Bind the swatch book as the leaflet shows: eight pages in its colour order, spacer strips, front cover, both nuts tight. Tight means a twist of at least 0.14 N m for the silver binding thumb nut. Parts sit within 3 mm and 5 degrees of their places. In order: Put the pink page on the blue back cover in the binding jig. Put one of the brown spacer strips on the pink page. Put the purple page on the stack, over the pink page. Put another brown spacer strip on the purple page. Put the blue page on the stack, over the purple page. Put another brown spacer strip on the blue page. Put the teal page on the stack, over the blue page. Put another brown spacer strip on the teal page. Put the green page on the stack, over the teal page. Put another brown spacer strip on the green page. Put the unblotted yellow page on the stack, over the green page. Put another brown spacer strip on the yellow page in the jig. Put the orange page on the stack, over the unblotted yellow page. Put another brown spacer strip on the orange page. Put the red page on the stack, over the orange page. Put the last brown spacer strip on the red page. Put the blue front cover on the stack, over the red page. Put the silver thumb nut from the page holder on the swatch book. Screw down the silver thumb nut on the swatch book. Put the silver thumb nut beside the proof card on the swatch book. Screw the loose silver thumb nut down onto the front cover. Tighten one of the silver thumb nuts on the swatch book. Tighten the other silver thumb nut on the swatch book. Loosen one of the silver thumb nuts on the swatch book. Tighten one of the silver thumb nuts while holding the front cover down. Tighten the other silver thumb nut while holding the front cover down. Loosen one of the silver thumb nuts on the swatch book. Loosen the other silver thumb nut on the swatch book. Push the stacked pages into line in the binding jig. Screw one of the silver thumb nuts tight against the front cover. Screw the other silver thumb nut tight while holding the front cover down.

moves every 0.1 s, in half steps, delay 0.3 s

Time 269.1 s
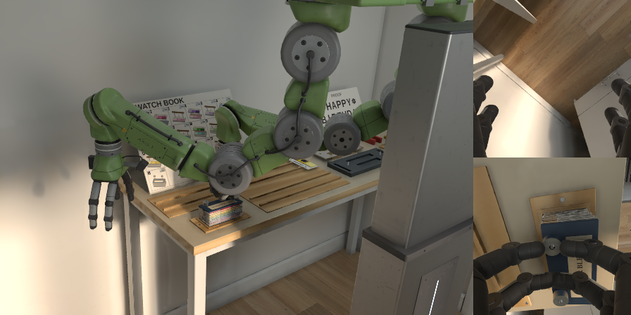C523 R494665563494600497543500410013t518486631i518515631m482506630r482494630e573606549 L428642501500600500485500401126t518572647i518428647m482429647r482571647e500607489

R510500512500602500500
R512500511500602500500
R513500509500602500500
R515500506500602500500
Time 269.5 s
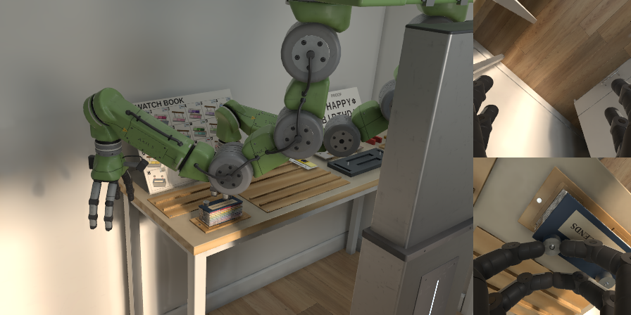C523 R493665567493600502468500405013t518486631i518515631m482506630r482494630e573608550 L428642501500600500485500401126t518572647i518428647m482429647r482571647e500607489

R516500504500602500500
R518500500500602500500
R518500500500596500500
R515500497500584500500
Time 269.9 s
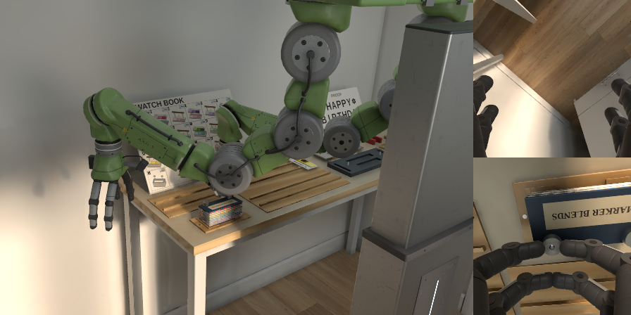C523 R496665569497600506411500454013t518486631i518515631m482506630r482494630e573608550 L429642501500600500485500401126t518572647i518428647m482429647r482571647e500607489

R514500496500568500500t500505497i500492496m500493496r500507496
R509500496500550500500t500501499i500498499m500499499r500501499
R506500497501532498500t500499500i500501500m500501500r500499500
R505500498501514498500t500498500i500502500m500502500r500498500
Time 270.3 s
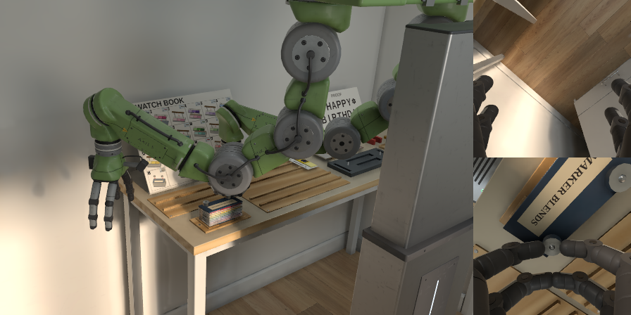C523 R499665570501600506403500523013t518486631i518515631m482506630r482494630e574609550 L428642500500600500485500401126t518572647i518428647m482429647r482571647e500607489

R503500499500504500500t500498500i500502500m500502500r500498500
Rt500497500i500503500m500503500r500497500
Rt500495500i500505500m500508500r500492500
Rt500497500i500503500m500508500r500491500
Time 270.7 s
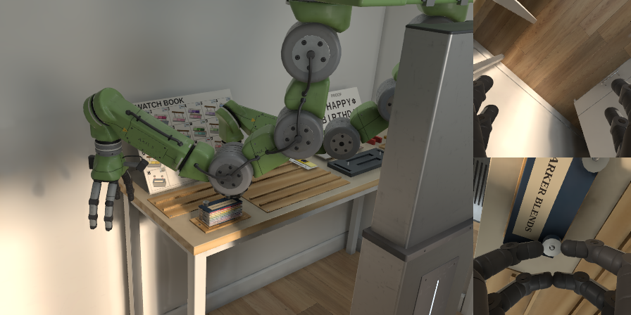C523 R500665569504600506412500547016t518485631i518517631m482507630r482493630e573609550 L428642500500600500485500401126t518572647i518428647m482429647r482571647e500607489

R503498499500498500500t500501500i500500499
R502490501500486500500i500497500m500504501
R499482502502472501500
R496486503502456501500
